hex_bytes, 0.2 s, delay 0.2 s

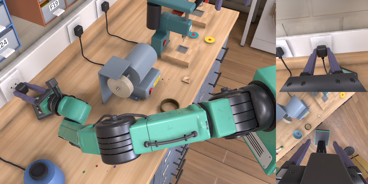R 270 454 746, 0 100 0, 96 0 29, 80. L -380 715 650, -88 10 47, 47 0 88, 33. Camera 866, 0 75 67, 100 0 0

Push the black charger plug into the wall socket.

7FC8027FE80080080000080F7FE819800800800B5D
